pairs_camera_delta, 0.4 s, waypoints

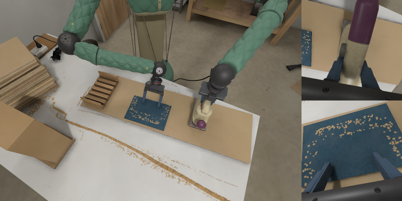R 5 11 956, -20 90 38, -94 -29 20, 89. L 281 4 773, 3 49 87, 94 29 -19, 34. Base. Camera 1669, -3 -49 -87

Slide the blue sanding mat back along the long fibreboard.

R: position x=-12 y=-32 z=-43 rotation rx=-0.1 ry=-0.5 rz=-1.6 grip=-1 | L: position x=-5 y=+9 z=-8 rotation rx=-0.1 ry=-2.9 rz=-5.3 grip=-10 | base forward=+0 left=+0 turn_left=-0.1
